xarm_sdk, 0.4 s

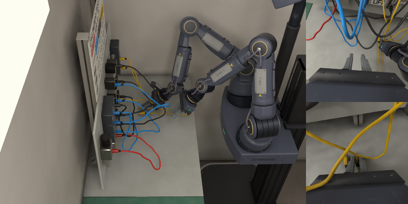R 570 -161 17, 73 -7 -67, -10 -100 -1, 13. L 424 20 156, 58 -1 -81, 2 -100 3, 24. Base. Camera 554 1254 1466, -2 -71 -71, -100 2 0
right.set_servo_cartesian([570.3, -161.1, 17.1, -179.6, -47.6, -5.8])
right.set_gripper_position(103)
left.set_servo_cartesian([424.4, 20.2, 156.1, 177.9, -35.7, 2.2])
left.set_gripper_position(182)
base.move(0.0, 0.0, 0.0)

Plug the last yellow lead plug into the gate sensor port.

right.set_servo_cartesian([558.6, -189.5, 44.0, -179.8, -46.9, -8.3])
right.set_gripper_position(2)
left.set_servo_cartesian([425.0, 15.7, 153.2, 177.8, -36.3, 2.2])
